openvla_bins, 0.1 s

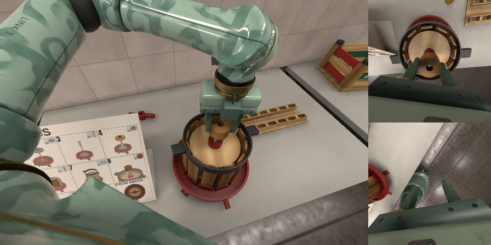R 435 143 304, 0 62 79, 90 34 -27, 60. L 88 10 405, 0 62 79, 100 4 -3, 50. Base. Head 25 52. Camera 1432, 0 -62 -79

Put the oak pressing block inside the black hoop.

128 128 128 128 128 128 139 128 129 130 128 128 128 92 128 128 128 128 128
